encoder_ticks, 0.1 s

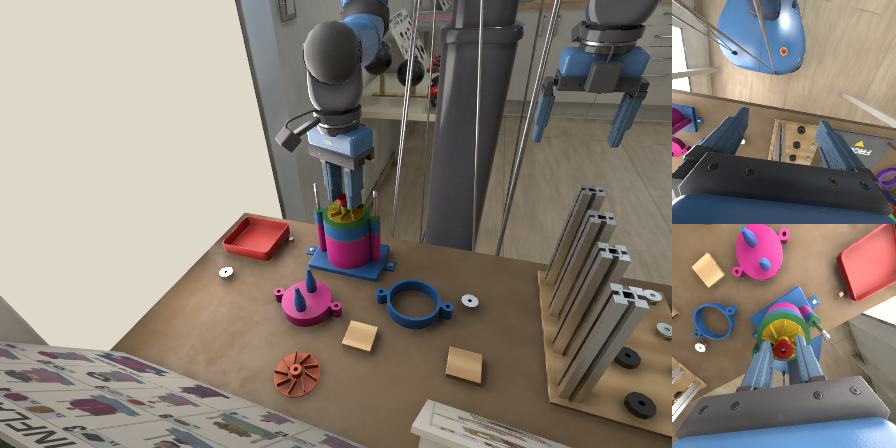R joints -9 -10 108 0 -98 -149, 368 -168 144, 0 0 -100, -36 -93 0, 32. L joints -19 -35 137 0 -102 19, 213 171 213, 0 0 -100, 0 100 0, 94. Torso joints 822. Base. Camera 830 22 462, -73 -33 -60, -36 93 -8
1942,1931,3275,2050,938,350,32,1836,1648,3606,2048,891,2260,94,822,0,0,2048

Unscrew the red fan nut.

1941,1931,3275,2049,940,640,32,1836,1648,3606,2048,891,2260,94,822,0,0,2048
